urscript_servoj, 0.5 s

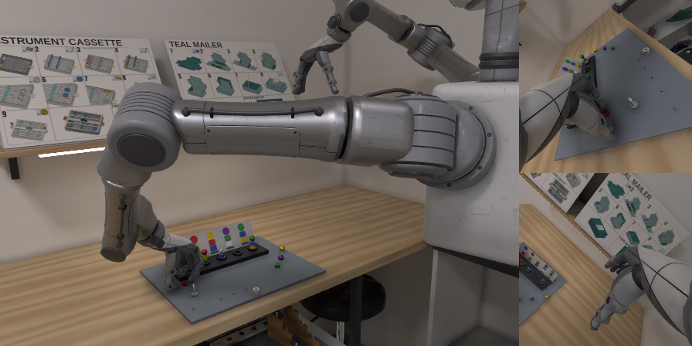R joints 102 65 -56 106 -95 97 -117, 545 -139 452, 0 0 -100, 100 0 0, 104, tips 9 -10 133, 25 112 135, 7 113 135, -11 113 131. L joints 83 61 -128 79 -5 42 63, 618 281 11, 0 -2 -100, 0 100 -2, 11, tips 17 -32 122, 18 -70 123, 7 -47 80, -11 -44 71. Torso joints 747. Base. Camera -158 824 497, 67 -70 -23, -73 -69 -2
servoj([1.7775, 1.1342, -0.9803, 1.8516, -1.6601, 1.6860, -2.0372]) # right
rq_move(0) # right
set_thumb([0.009, -0.010, 0.133]) # right
set_index([0.025, 0.112, 0.135]) # right
set_middle([0.007, 0.113, 0.135]) # right
set_ring([-0.011, 0.113, 0.131]) # right
servoj([1.4565, 1.0630, -2.2290, 1.3774, -0.0831, 0.7401, 1.0953]) # left
rq_move(228) # left
set_thumb([0.017, -0.032, 0.122]) # left
set_index([0.018, -0.070, 0.123]) # left
set_middle([0.007, -0.047, 0.080]) # left
set_ring([-0.011, -0.044, 0.071]) # left
set_torso([0.747])
set_base([0.000, 0.000, 0.0000])

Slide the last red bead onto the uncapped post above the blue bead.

servoj([1.7778, 1.1335, -0.9805, 1.8506, -1.6602, 1.6863, -2.0376]) # right
servoj([1.4536, 1.0625, -2.2288, 1.3769, -0.0830, 0.7381, 1.0938]) # left
rq_move(255) # left
set_thumb([0.018, -0.041, 0.122]) # left
set_index([0.018, -0.064, 0.123]) # left
